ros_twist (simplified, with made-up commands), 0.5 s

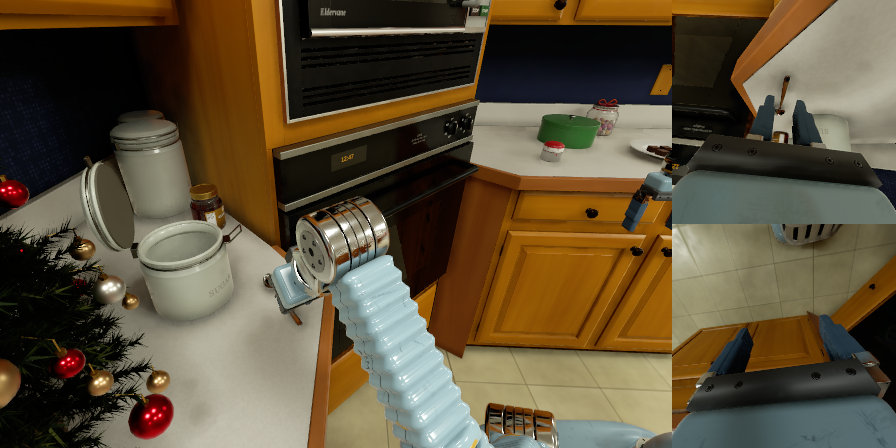R 424 -202 926, 0 0 -100, 0 100 0, 94. L 126 602 965, 49 30 -82, -54 84 0, 28. Camera -270 540 1335, 86 0 -51, 0 -100 0

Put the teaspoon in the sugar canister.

right_twist: {linear: {x: 0.000, y: 0.000, z: 0.000}, angular: {x: 0.00, y: 0.00, z: 0.00}}
right_gripper: {position: 0.094}
left_twist: {linear: {x: 0.020, y: 0.010, z: -0.057}, angular: {x: 0.00, y: 0.00, z: 0.00}}
left_gripper: {position: 0.028}
